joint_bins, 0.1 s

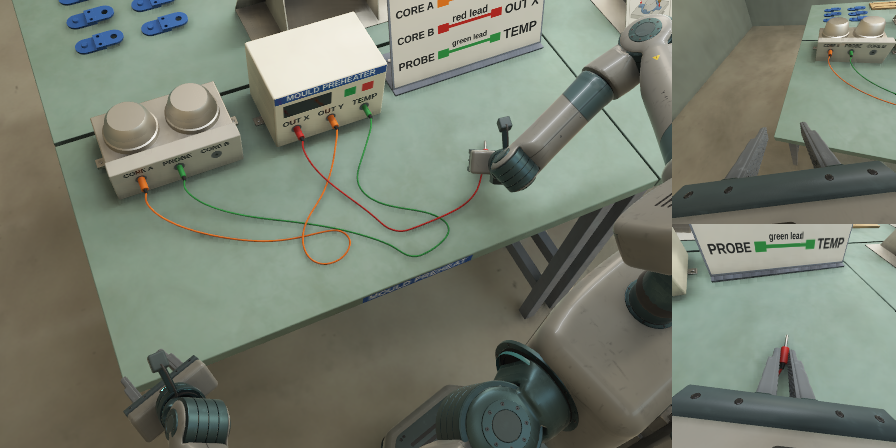R joints 84 45 -121 131 -148 98 138, 535 -327 18, 51 -43 -74, -64 -76 0, 14. L joints 106 104 -114 132 -130 51 47, 496 545 164, 71 6 -70, 9 -100 0, 60. Torso joints 752. Base. Camera 36 545 1270, 39 -33 -86, -61 -79 3

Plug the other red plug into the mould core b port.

133 128 131 132 132 131 126 0 128 128 128 128 128 128 128 120 128 128 128 128
